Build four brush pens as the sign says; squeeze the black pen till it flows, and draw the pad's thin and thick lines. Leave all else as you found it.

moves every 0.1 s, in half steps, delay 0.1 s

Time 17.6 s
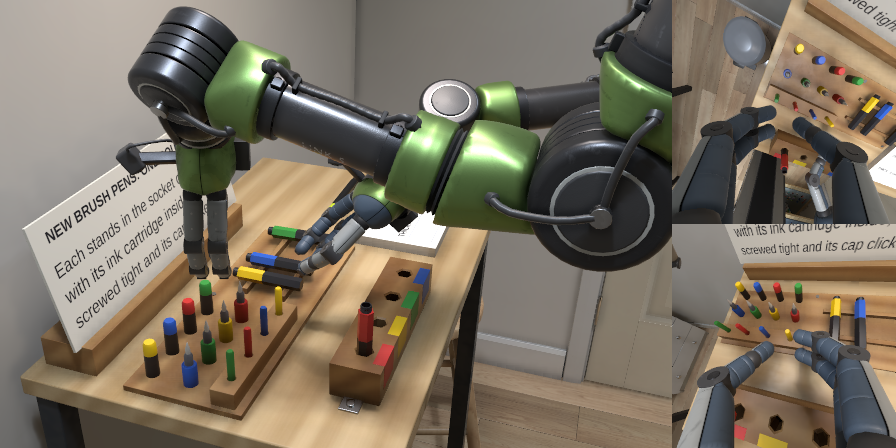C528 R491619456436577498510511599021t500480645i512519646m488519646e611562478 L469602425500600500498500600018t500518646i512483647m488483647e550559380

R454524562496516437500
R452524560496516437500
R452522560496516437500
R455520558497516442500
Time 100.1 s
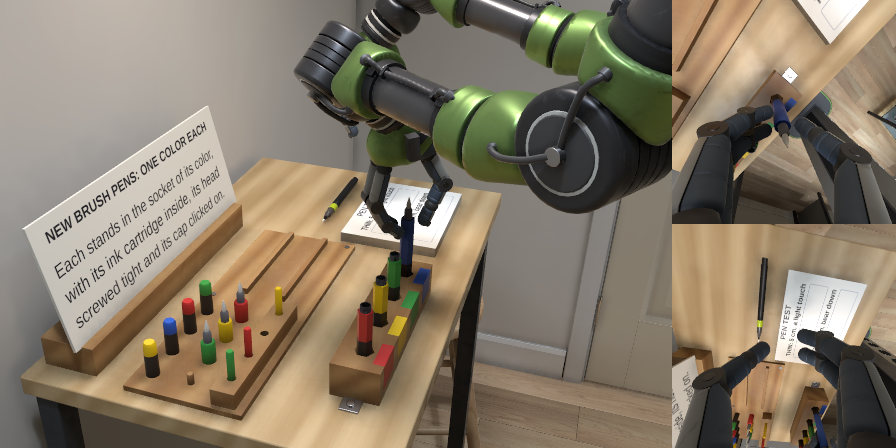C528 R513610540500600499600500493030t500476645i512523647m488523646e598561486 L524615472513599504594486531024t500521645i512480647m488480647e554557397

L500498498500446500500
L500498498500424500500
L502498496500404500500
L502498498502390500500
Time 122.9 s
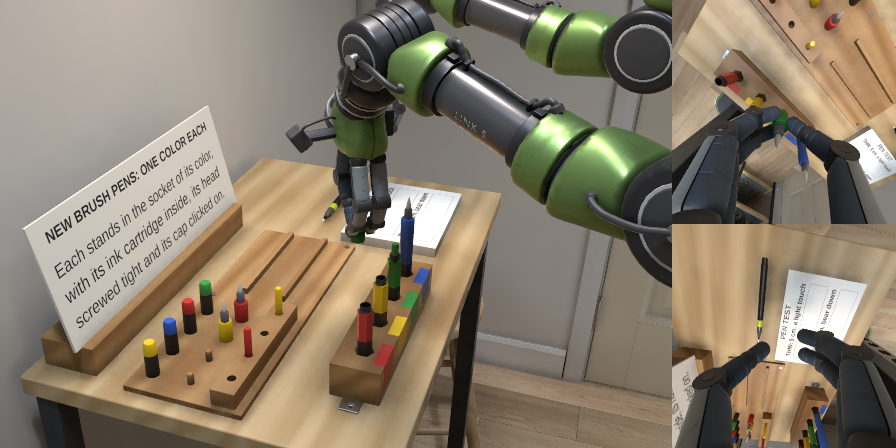C528 R513610540500600499600500493030t500476645i512523647m488523646e598561486 L511605456501600497462503592006t500511645i512488646m488487646e571562375

L557498519
L531500509
hold
hold
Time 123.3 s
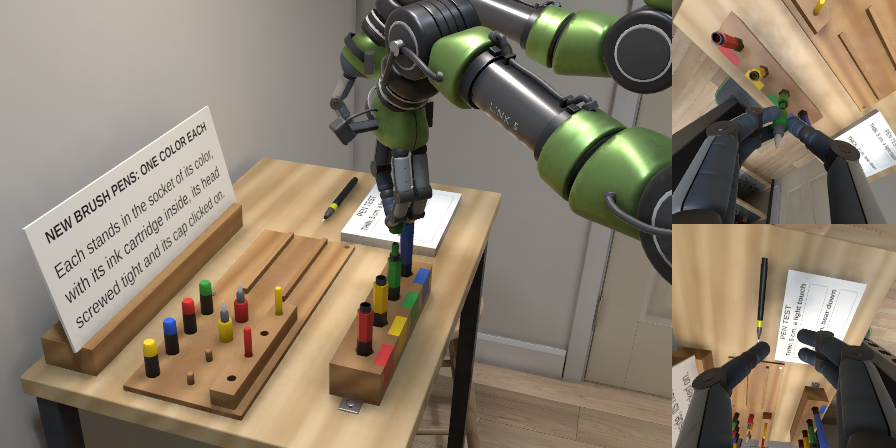C528 R513610540500600499600500493030t500476645i512523647m488523646e598561486 L518605459502600497461503592006t500511645i512488646m488487646e573562374

hold
hold
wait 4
L500508500t500490496i500508497m500508497
L498518500500500498500
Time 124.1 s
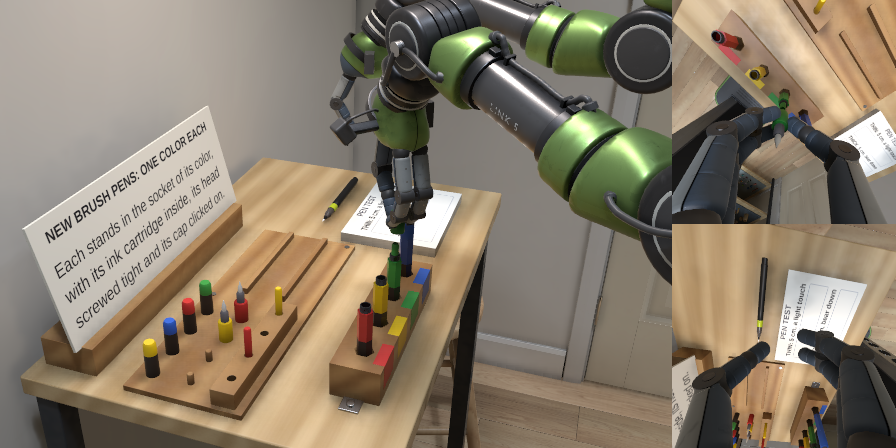C528 R513610540500600499600500493030t500476645i512523647m488523646e598561486 L519605459502600497461503592006t500511645i512488646m488487646e573562374

L500528500
L500532500498500498500i500509497
L500532500
L500528498
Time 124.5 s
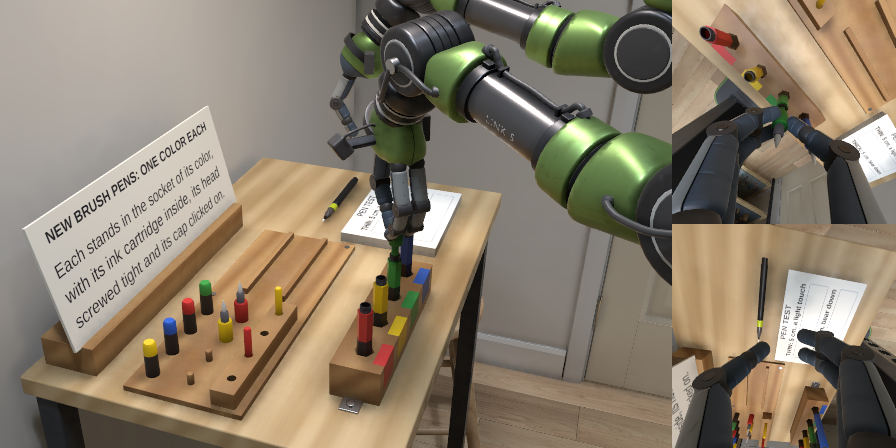C528 R513610540500600499600500493030t500476645i512523647m488523646e598561486 L518610459503600496461505592006t500510645i512488646m488487646e572562374

L500520498
L502516498502502500500
L502508498502514500500
L504506496500530500500
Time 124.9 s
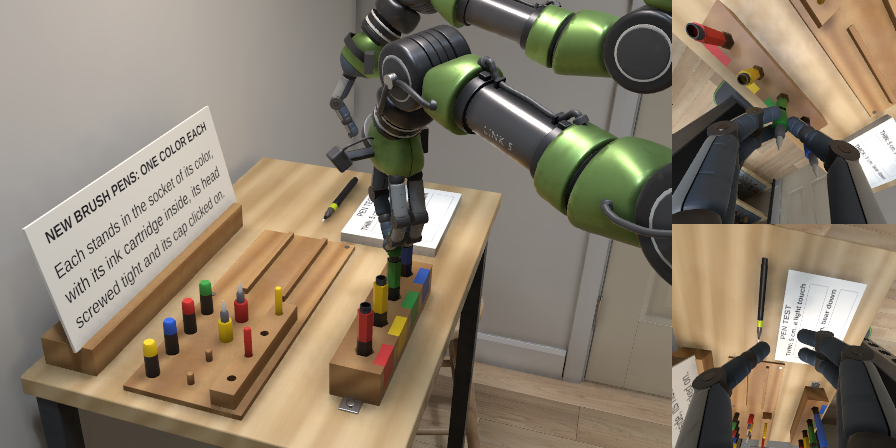C528 R513610540500600499600500493030t500476645i512523647m488523646e598561486 L518613460503600497463504593005t500511645i512489646m488487646e572562374

L504506496498556500500
L504506496498580500500
L504500498500604500500
L506500499500618500500
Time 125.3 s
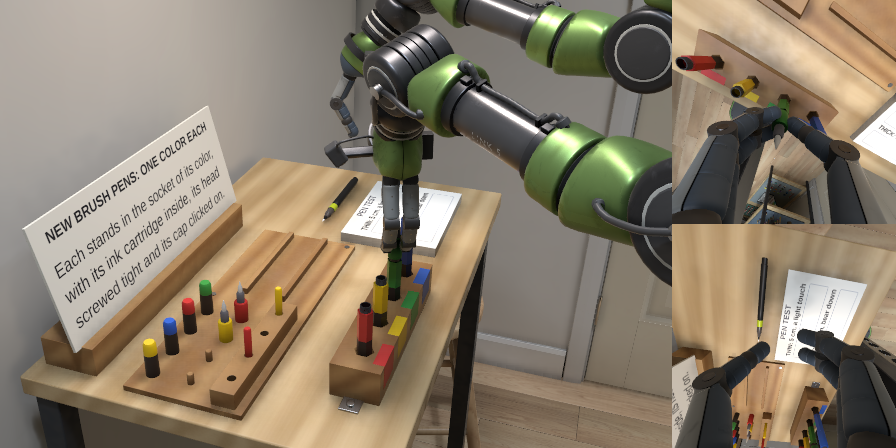C528 R512610540500600499600500493030t500476645i512523647m488523646e598561486 L519614459501600494507506600005t500510645i512488646m488487646e570562377

L508500499500628500500
L506500497500630498500
L506500497500620498500
L505500494500606498500t500493497i500506497m500506498
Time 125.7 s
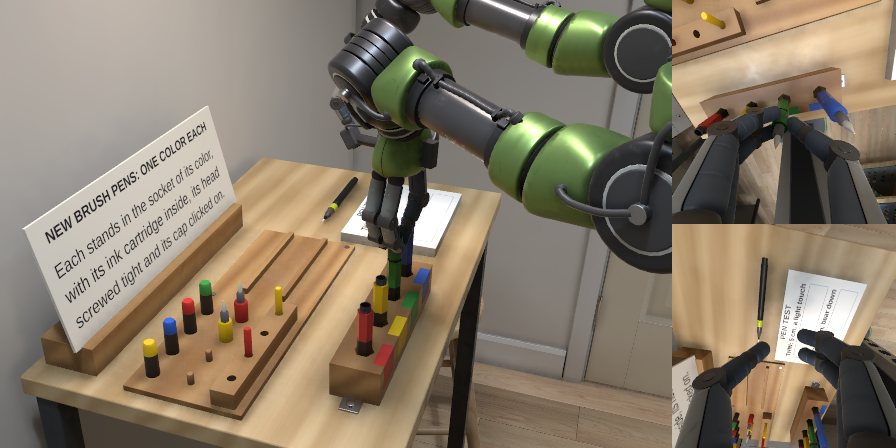C528 R513610540500600499600500493030t500476645i512523647m488523646e598561486 L519614459496600495575506566005t500510645i512488646m488487646e564561384

L504500496500582498500t500498499i500502499m500502499
L502500496500556498500t500501500i500499500m500499500
L500500496500526502500t500502500i500498500m500498500
L500500496501504508500t500503500i500497500m500497500
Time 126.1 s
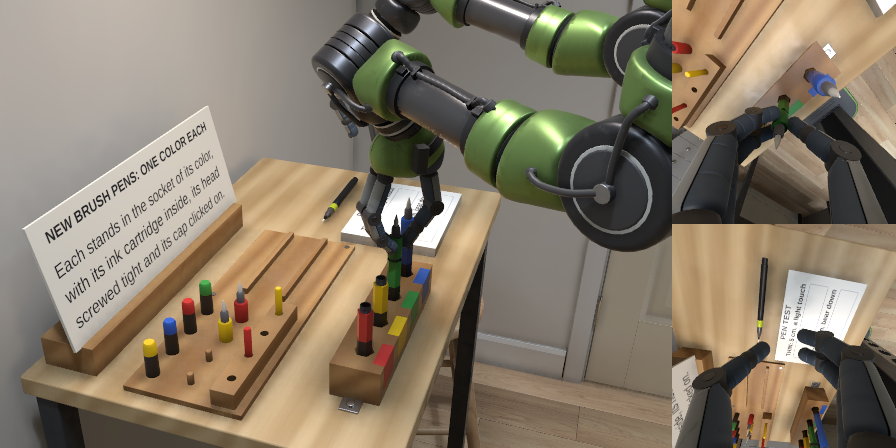C528 R513610540500600499600500493030t500476645i512523647m488523646e598561486 L520614459495600497595505532009t500512645i512487646m488486646e561560388

L502500498496484520500t500504500i500496500m500496500
L504500500489470529500t500496500i500499500m500499500
L506500503482458539500t500496500m500499500
L506500505478452542500t500495500i500500501m500499501
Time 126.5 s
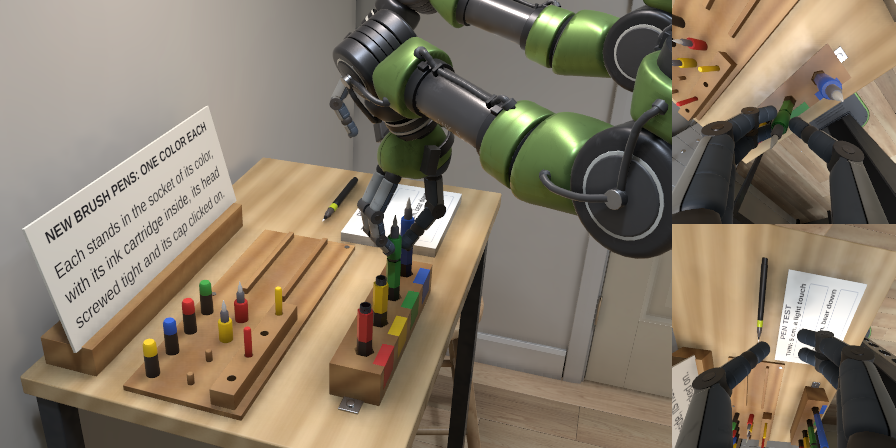C528 R513610540500600499600500493030t500476645i512523647m488523646e598561486 L519614459480597489587522545011t500512645i512484646m488483646e564561386

L506500505474452542500t500499500i500501500
L506500505477460536500t500496498i500504498m500504499
L504500502484488523500t500493496i500508497m500508497
L502500498493520511500t500491495i500509496m500510496
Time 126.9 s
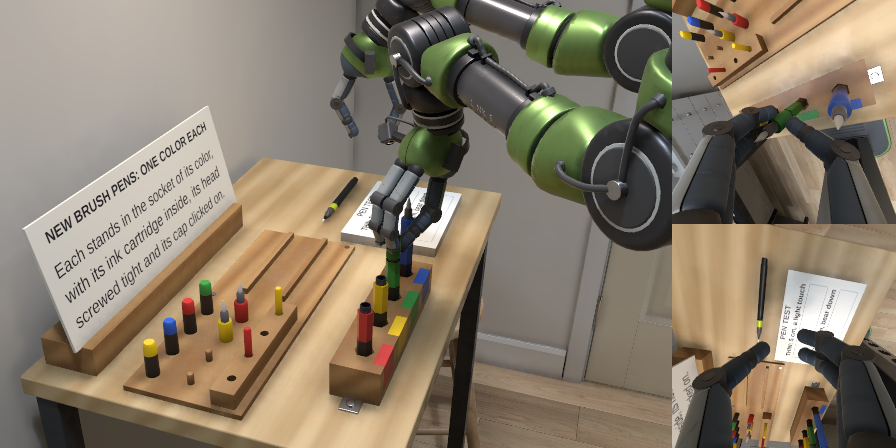C528 R513610540500600499600500493030t500476645i512523647m488523646e598561486 L520615459464588469567547558009t500510645i512484647m488483647e566560388

L503500492498558504500i500509497m500509497
L505500488500586502500t500492497
L505500486500612500500t500493498
L503500486500630500500
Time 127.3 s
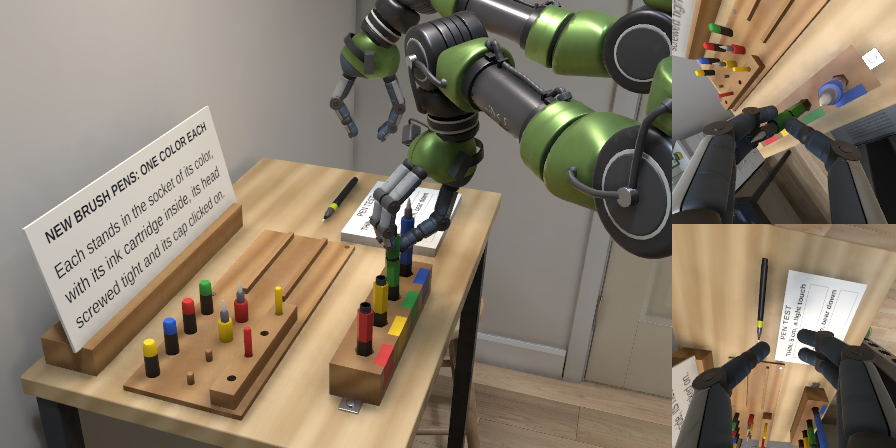C528 R513610540500600499600500493030t500476645i512523647m488523646e598561486 L520615459453587489585549521008t500509644i512485647m488484646e568561383

L499500486500638500500
L497502486500640502500
L495500488500642502500
L493500489500642502500
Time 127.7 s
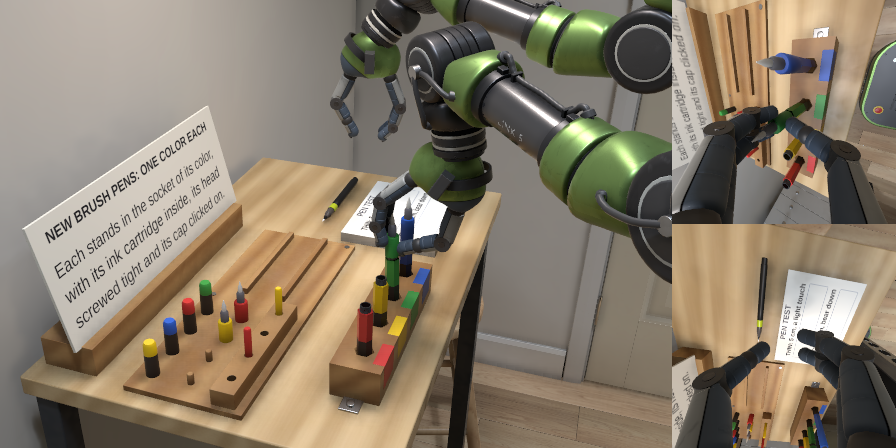C528 R513610540500600499600500493030t500476645i512523647m488523646e598561486 L520615457461587530570549448008t500510644i512485647m488484646e572562375

L491500493500642502500
L490500497500642502500
L490500499500642502500
L490500501500642502500
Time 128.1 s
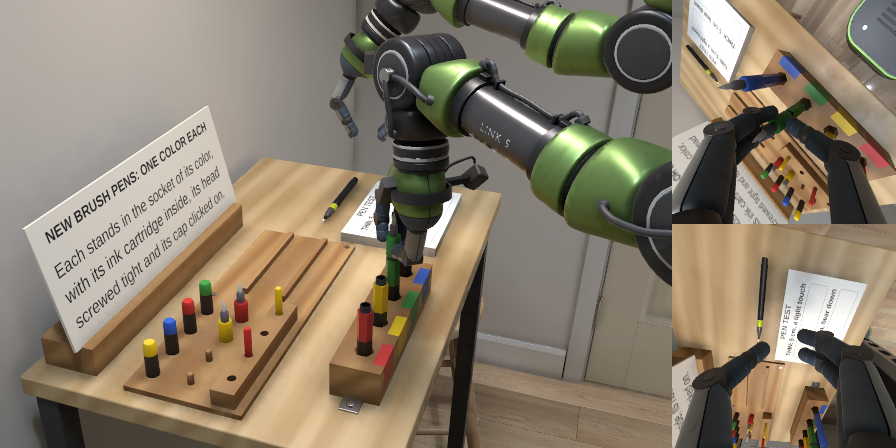C528 R512610540500600500600500493030t500476645i512523647m488523646e598561486 L519615457498587549504549413008t500510644i512485647m488484646e571562376

L490498505500642502500
L491498507500642502500
L493498509502642502500
L495500510502642502500
